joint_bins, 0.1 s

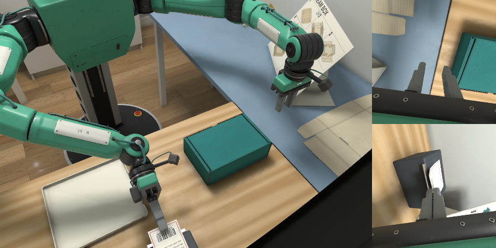R joints 97 26 -116 84 20 -61 15, 851 -179 892, 92 -18 -33, 33 -6 94, 0. L joints 96 31 -86 52 90 -99 14, 774 329 952, 0 0 -100, -12 -99 0, 31. Torso joints 503. Base. Camera 1118 -309 1585, -54 40 -74, 59 81 1

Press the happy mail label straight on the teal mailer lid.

135 131 128 139 133 122 127 1 127 128 128 128 128 129 128 71 129 128 128 128
